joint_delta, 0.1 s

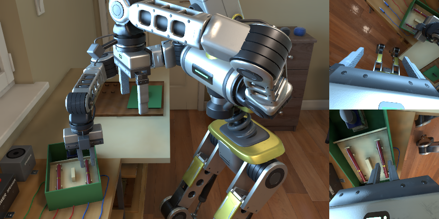R joints 82 21 -87 85 -98 90 -17, 480 -65 82, 0 -1 -100, -98 18 0, 22. L joints 137 34 -105 96 -50 98 -119, 382 132 368, 0 0 -100, 0 -100 0, 110. Torso joints 342. Base. Camera 612 793 698, -38 -80 -46, -90 43 -2

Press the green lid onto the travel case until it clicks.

R517578517604522527540512 B500500500
